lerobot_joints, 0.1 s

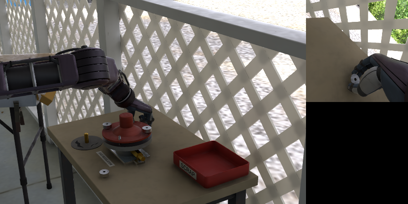R joints 95 34 -121 81 57 -52 85, 627 -191 16, 0 0 -100, 95 -30 0, 19, tips 13 23 104, 20 54 105, 5 54 105, -8 33 53, -17 33 47. Torso joints 626. Base. Camera -300 -1114 613, 68 64 -36, 67 -74 -3
{"j1.pos": 95.3, "j2.pos": 34.0, "j3.pos": -120.8, "j4.pos": 81.2, "j5.pos": 57.0, "j6.pos": -52.1, "j7.pos": 85.0, "grip.pos": 23, "thumb_x.pos": 13.2, "thumb_y.pos": 22.7, "thumb_z.pos": 104.5, "index_x.pos": 19.8, "index_y.pos": 53.9, "index_z.pos": 105.0, "middle_x.pos": 5.2, "middle_y.pos": 54.4, "middle_z.pos": 105.2, "ring_x.pos": -8.1, "ring_y.pos": 33.5, "ring_z.pos": 52.7, "little_x.pos": -17.4, "little_y.pos": 32.9, "little_z.pos": 47.2, "t1.pos": 625.9, "forward.pos": 0.0, "left.pos": 0.0, "turn_left.pos": 0.0}

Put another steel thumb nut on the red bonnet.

{"j1.pos": 95.3, "j2.pos": 34.0, "j3.pos": -120.8, "j4.pos": 81.2, "j5.pos": 57.1, "j6.pos": -52.1, "j7.pos": 85.0, "grip.pos": 5, "thumb_x.pos": 13.2, "thumb_y.pos": 31.5, "thumb_z.pos": 102.4, "index_x.pos": 19.6, "index_y.pos": 50.3, "index_z.pos": 104.0, "middle_x.pos": 5.1, "middle_y.pos": 50.0, "middle_z.pos": 103.7, "ring_x.pos": -8.2, "ring_y.pos": 33.5, "ring_z.pos": 51.3, "little_x.pos": -17.3, "little_y.pos": 33.0, "little_z.pos": 44.9, "t1.pos": 625.9, "forward.pos": -0.1, "left.pos": -0.1, "turn_left.pos": 0.0}
